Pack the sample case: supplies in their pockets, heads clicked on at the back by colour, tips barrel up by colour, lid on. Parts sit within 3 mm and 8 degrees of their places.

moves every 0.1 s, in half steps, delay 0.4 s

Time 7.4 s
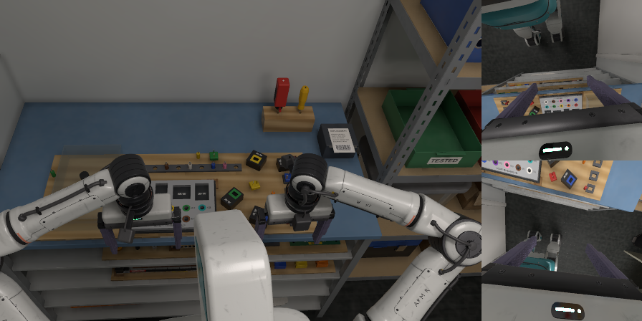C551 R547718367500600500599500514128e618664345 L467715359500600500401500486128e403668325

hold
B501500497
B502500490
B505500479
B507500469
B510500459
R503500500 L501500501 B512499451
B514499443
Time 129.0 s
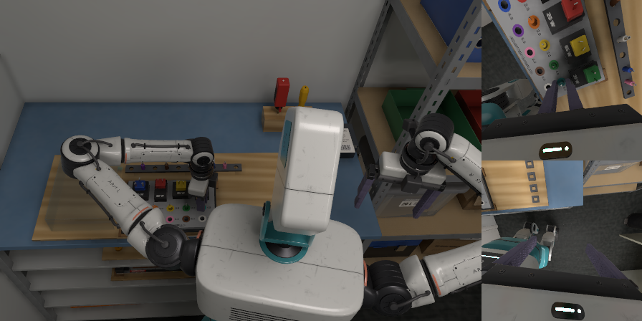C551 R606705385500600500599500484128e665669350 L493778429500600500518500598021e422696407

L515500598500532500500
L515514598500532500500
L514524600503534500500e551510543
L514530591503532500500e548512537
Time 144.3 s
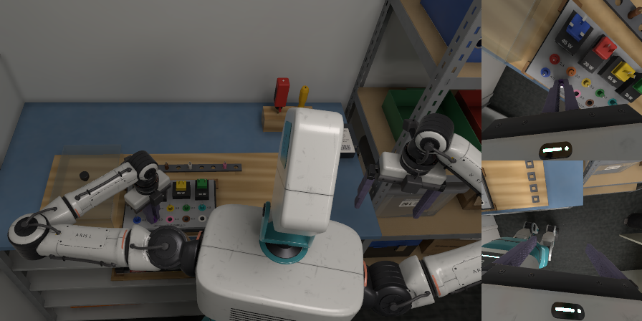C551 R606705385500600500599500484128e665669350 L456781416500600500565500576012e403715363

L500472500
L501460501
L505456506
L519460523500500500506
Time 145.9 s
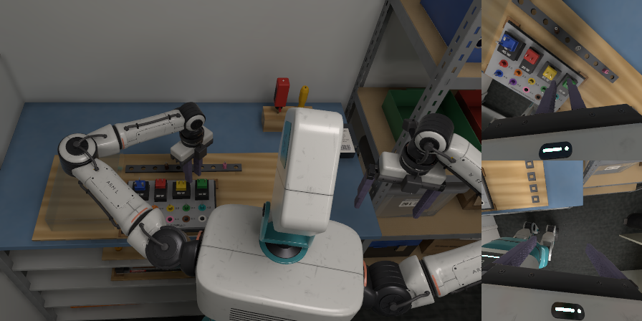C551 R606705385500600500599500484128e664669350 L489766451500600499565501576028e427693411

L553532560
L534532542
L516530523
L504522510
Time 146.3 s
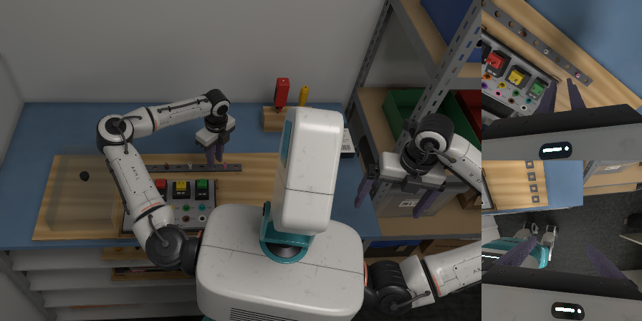C551 R606705385500600500599500484128e665669350 L503770466500600499565501576028e441692422

L500512503
hold
hold
hold
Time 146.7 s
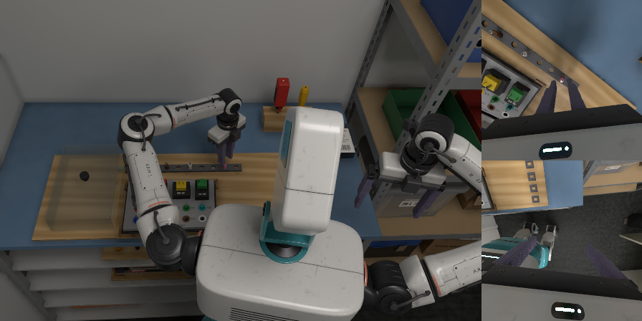C551 R606705385500600500599500484128e665669350 L510777474500600499565500576028e452697428

L500510500
L500522500
L499530499e501508501
L499530499e506504503
L500520500e501506501
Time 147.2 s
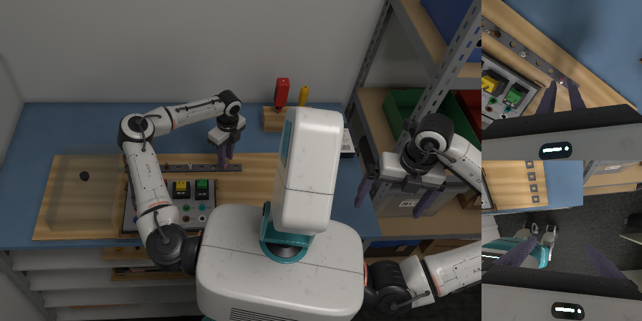C551 R606705385500600500599500484128e665669350 L510777474500600500565500576028e452697428

L500510500
hold
L500502500
L500500500500500500473
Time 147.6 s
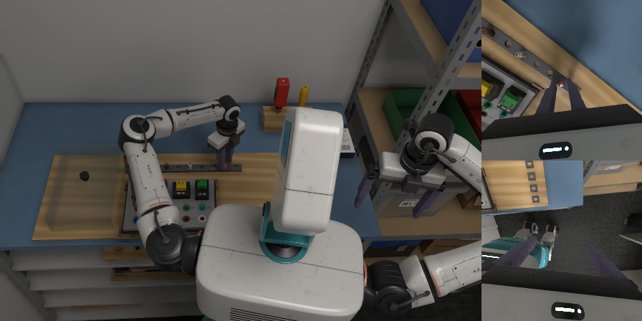C551 R606705385500600500599500484128e665669350 L510783474500600500565500576028e452699429

hold
hold
hold
hold
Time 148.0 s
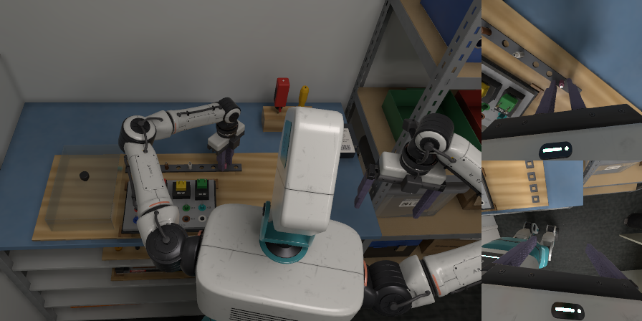C551 R606705385500600500599500484128e665669350 L510784474500600500565500576028e452700429

hold
hold
hold
L500482500
L499462499
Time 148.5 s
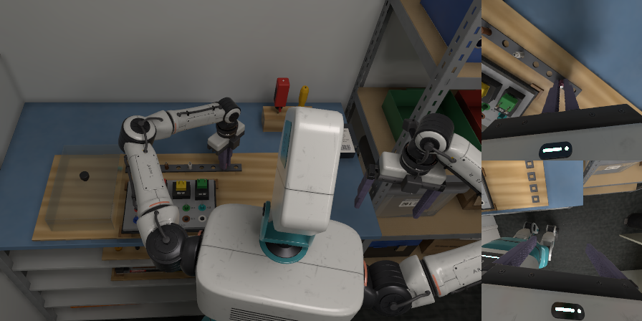C551 R606705385500600500599500484128e665669350 L510784474500600500565500576012e452699429

L491448487
L480442472
L463440452e450464467
L450444432
L445454420
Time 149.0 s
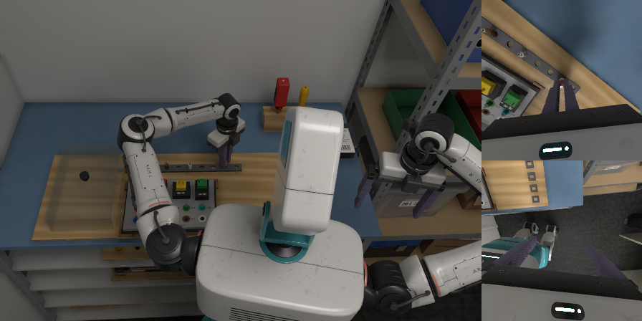C551 R607705385500600500599500484128e665669350 L509779474500600500565500576012e452698428

L443464419
L442480420
L442496420
L442510420e437514436
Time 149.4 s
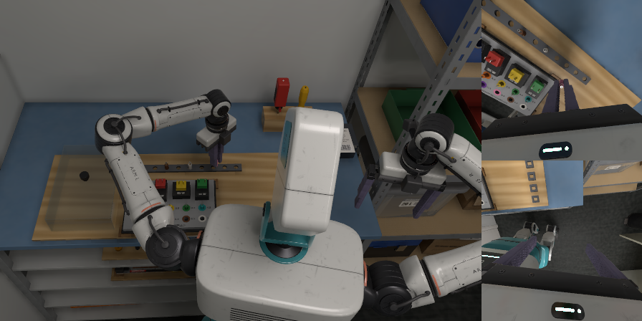C551 R607705385500600500599500484128e665669350 L501766462501600501565499576012e440691421

L442518420
L440524419
L442528420
L446528425
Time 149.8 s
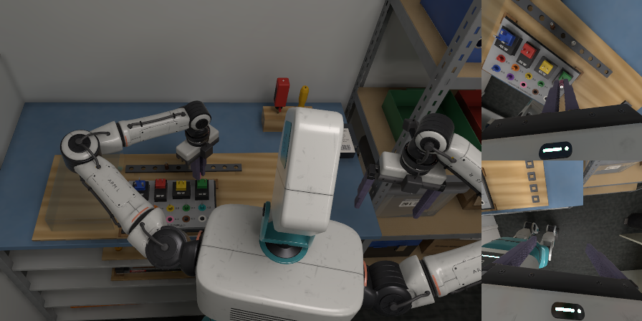C551 R606705385500600500599500484128e665669350 L488763444501600501565499576012e424692408

L453528432
L468528454
L481528474
L492526488
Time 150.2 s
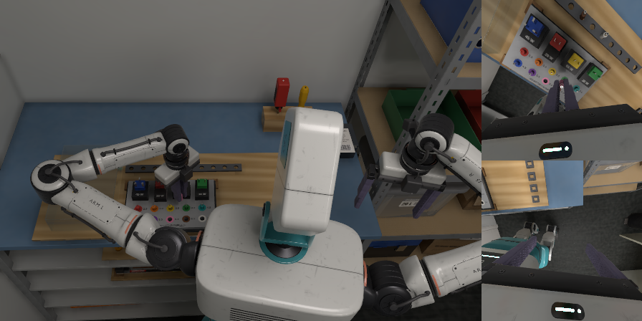C551 R606705385500600500599500484128e665669350 L474769424501600501565499576012e409703386

L497520497
L499512501
L500506500
hold
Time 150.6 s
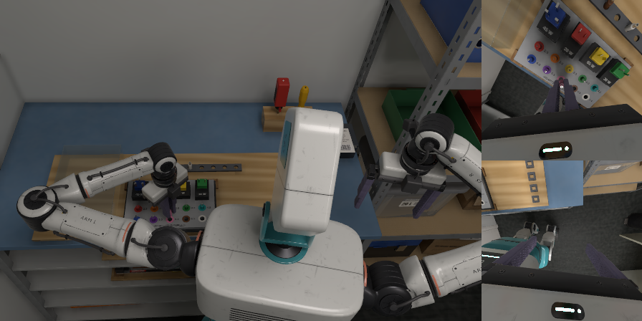C551 R606705385500600500599500484128e665669350 L469774417500600500565500576012e405708378

hold
hold
L501502501
L501506501
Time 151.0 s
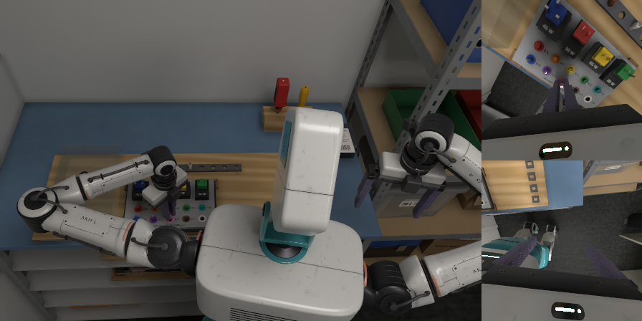C551 R606705385500600500599500484128e665669350 L469777417500600500565500576012e405709377

L500512500
L500516500
L500518500
L500516500
L500512500
L500506500
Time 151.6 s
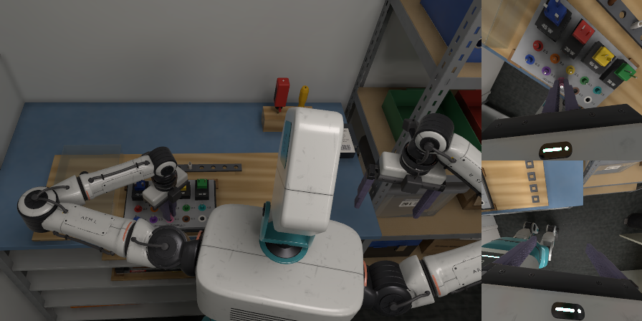C551 R606705385500600500599500484128e665669350 L469778417500600500565500576012e405709377

hold
hold
L500502500500500500510
hold
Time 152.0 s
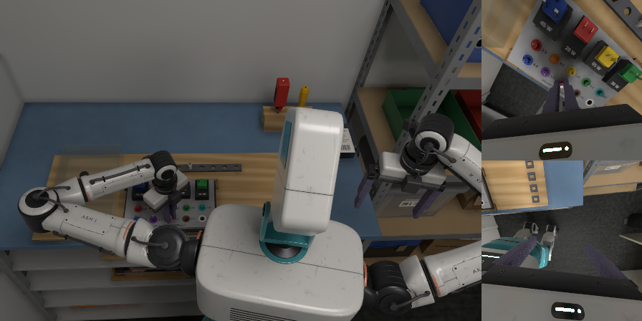C551 R606705385500600500599500484128e665669350 L469781417500600500565500576012e405709377

hold
hold
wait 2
L499486501
L498458504
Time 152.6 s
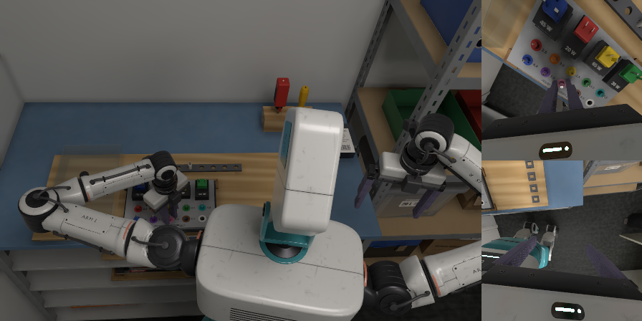C551 R606705385500600500599500484128e665669350 L469782417500600500565500576022e405709377

L497446517500500500506
L494452538
L491464561
L487472580e516470540
L486478587
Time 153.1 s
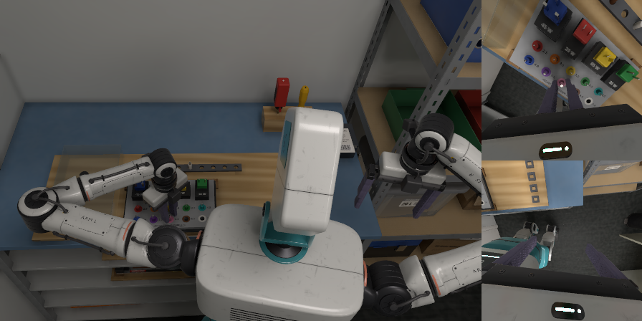C551 R606705385500600500599500484128e665669350 L469777418500600500565500576022e405709377

L484484589
L486492587
L486498587
L486508587
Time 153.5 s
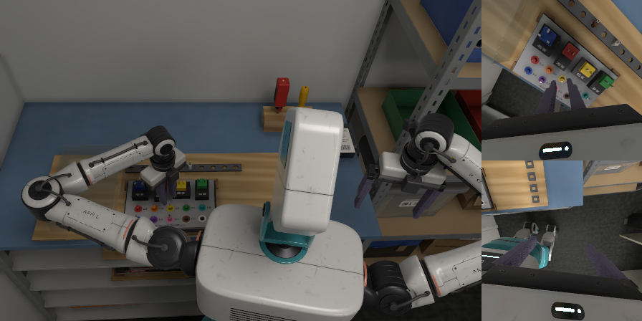C551 R606705385500600500599500484128e665669350 L467769430500600500565500576028e408704384

L484518589
L486526582e532494546
L489534568e527494535
L493536545
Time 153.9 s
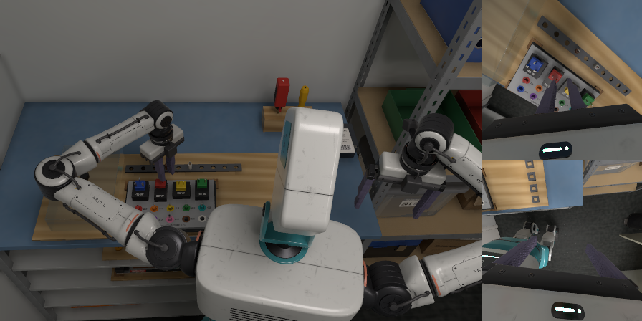C551 R606705385500600500599500484128e665669350 L463766450500600499565501576028e413699394

L496536523
L498528507
L499516501
hold
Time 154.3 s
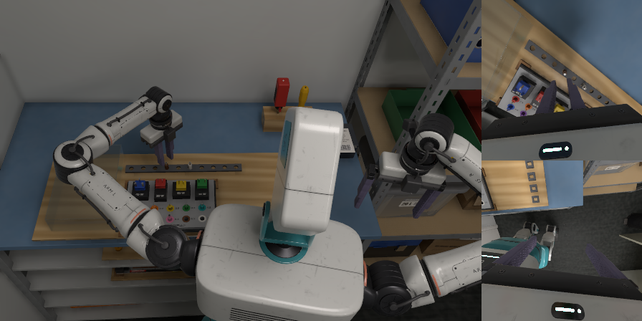C551 R607705385500600500599500484128e665670350 L460772468500600499565501576028e421698406

hold
hold
L499510501
L499522501
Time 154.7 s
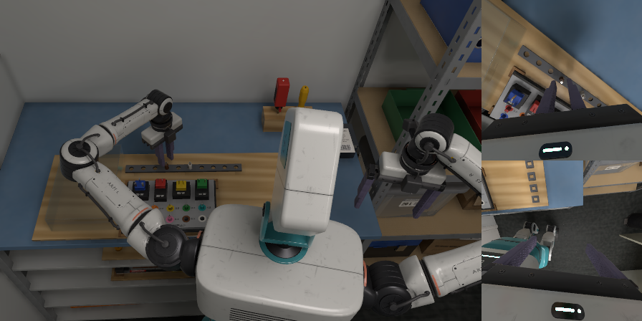C551 R606705385500600500599500484128e665669350 L460777470500600500565500576028e422699407

L499530501
L499530501
L500522500
L500510500
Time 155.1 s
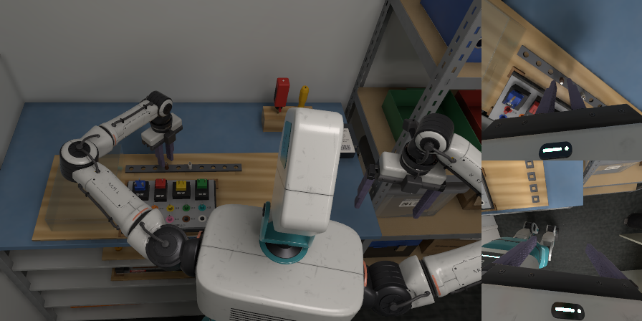C551 R606705385500600500599500484128e665669350 L460779470500600500565500576028e421699407

hold
hold
L500500500500500500473
hold
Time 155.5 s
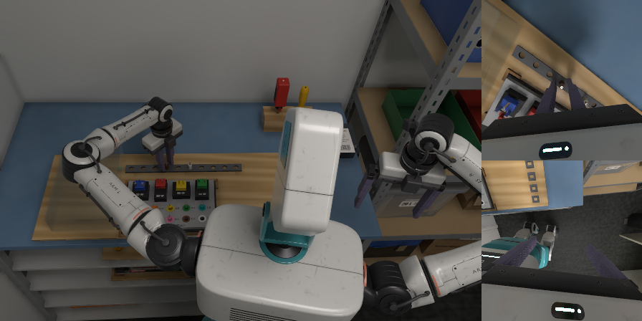C551 R606705385500600500599500484128e665669350 L459784470500600500565500576028e422701407

hold
hold
hold
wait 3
L500482500
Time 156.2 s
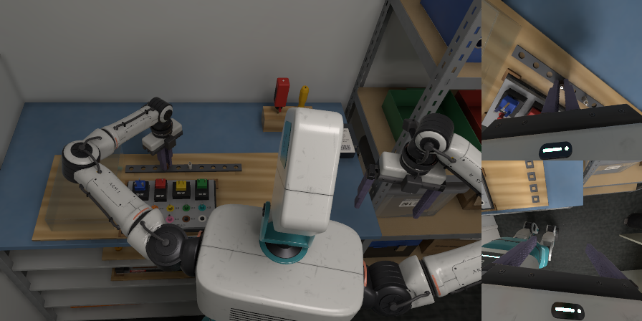C551 R606705385500600500599500484128e665669350 L459784471500600500565500576012e422701407

L502460496
L506446486
L511440471
L522440447e481480471
L531444425e477480464
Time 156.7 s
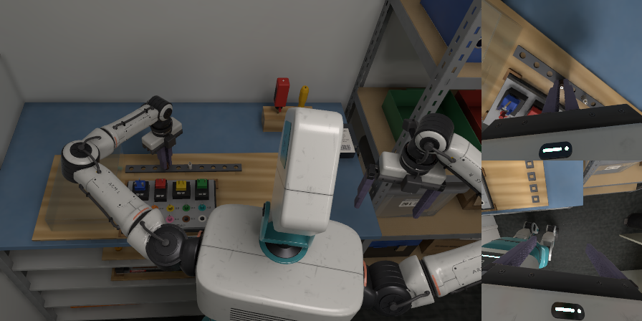C551 R606705385500600500599500484128e665669350 L459782470500600500565500576012e422701407

L535454415
L537466414
L536486412
L536502412
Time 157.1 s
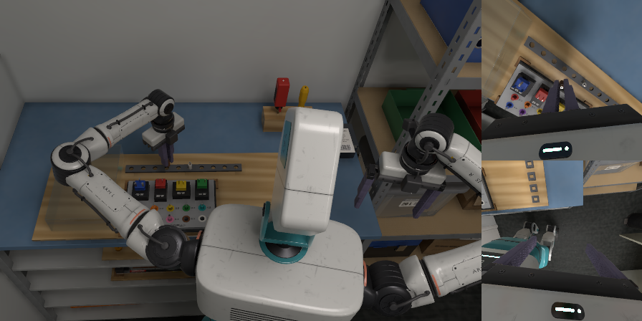C551 R606705385500600500599500484128e665669350 L463768462500600501565499576012e418698402

L537516411
L537526414
L534530419
L531532427
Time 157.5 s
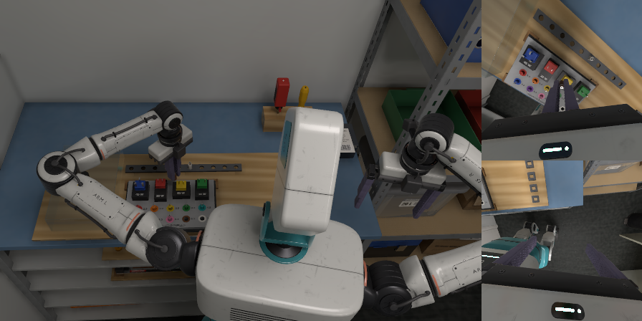C551 R606705385500600500599500484128e665669350 L471763442500600501565499576012e414697395

L523532448
L512532469e500500500
L506530486
L503524497
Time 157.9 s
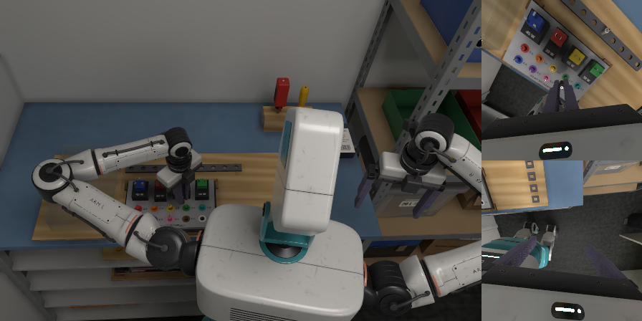C551 R606705385500600500599500484128e665669350 L479768424500600501565500576012e411700391

L500516500
hold
hold
L500500500
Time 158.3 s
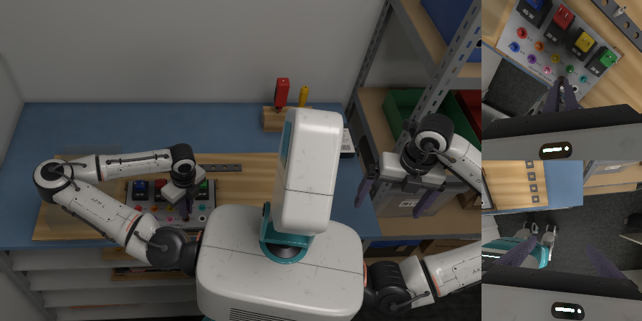C551 R606705385500600500599500484128e665670350 L481775418500600500565500576012e411701392

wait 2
L499504501
L496506501
L496510501
L499516501
L500518500
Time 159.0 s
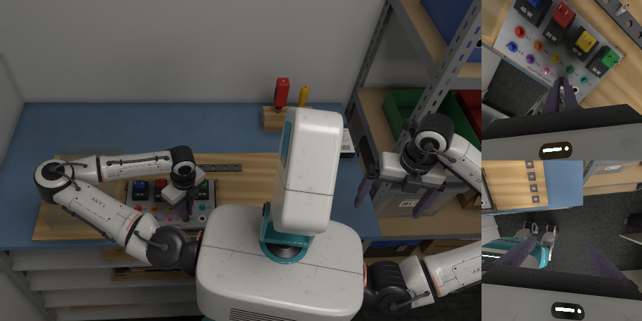C551 R606705385500600500599500484128e665669350 L481776418500600500565500576012e411701392

L500516500
L500512500
L500506500
hold
